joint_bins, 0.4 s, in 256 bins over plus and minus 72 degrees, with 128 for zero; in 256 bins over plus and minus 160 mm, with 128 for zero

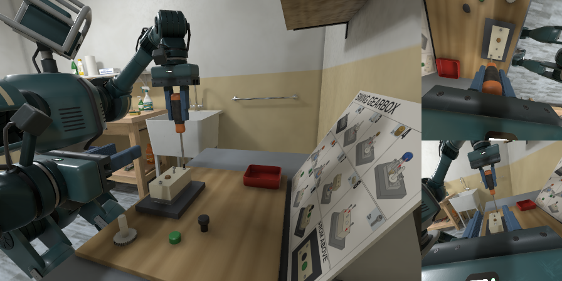R joints 68 87 -79 104 1 63 -100, 411 -262 1050, 18 98 0, 98 -18 -1, 46. L joints 130 -3 -115 69 138 -84 138, 449 -62 1080, -1 -2 -100, -98 21 1, 29. Torso joints 337. Base. Camera 641 -580 1159, -20 94 -26, 98 20 -6

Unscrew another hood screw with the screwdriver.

128 128 128 128 128 128 128 107 121 130 142 125 115 118 57 2 128 128 128 128
